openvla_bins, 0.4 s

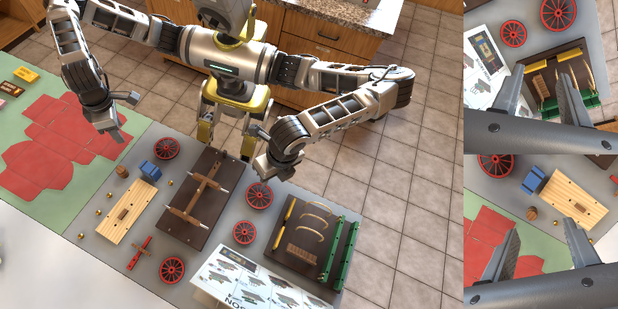R -321 -67 725, -2 47 88, 32 84 -44, 50. L 106 61 682, -3 47 88, 87 -42 25, 38. Base. Camera 953, 2 -48 -88

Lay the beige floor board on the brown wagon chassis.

115 171 156 124 176 217 116 179 173 153 130 82 41 87 128 128 128
